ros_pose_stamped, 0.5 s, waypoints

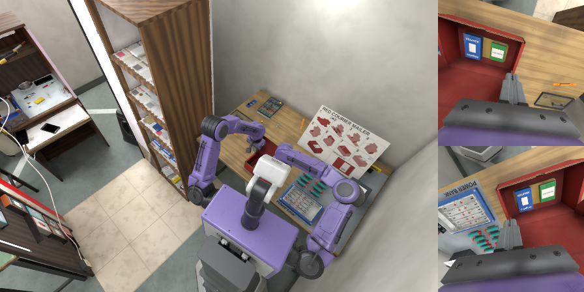R 485 23 299, 17 -4 -99, 32 95 2, 2. L 527 202 301, 16 -4 -99, 13 99 -2, 2. Base. Camera -243 -63 1442, 48 33 -82, 56 -83 0
right_pose: {position: {x: 0.4854, y: 0.0230, z: 0.2991}, orientation: {x: 0.161, y: 0.983, z: -0.006, w: 0.086}}
right_gripper: {position: 0.0017}
left_pose: {position: {x: 0.5270, y: 0.2017, z: 0.3013}, orientation: {x: 0.066, y: 0.994, z: -0.013, w: 0.082}}
left_gripper: {position: 0.0018}
base: {forward: 0.0000, left: 0.0000, turn_left: 0.000}

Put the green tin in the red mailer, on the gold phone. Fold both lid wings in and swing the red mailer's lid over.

right_pose: {position: {x: 0.4571, y: 0.0308, z: 0.2654}, orientation: {x: 0.158, y: 0.946, z: -0.016, w: 0.283}}
right_gripper: {position: 0.0000}
left_pose: {position: {x: 0.4985, y: 0.2092, z: 0.2644}, orientation: {x: 0.059, y: 0.957, z: -0.047, w: 0.280}}
left_gripper: {position: 0.0003}
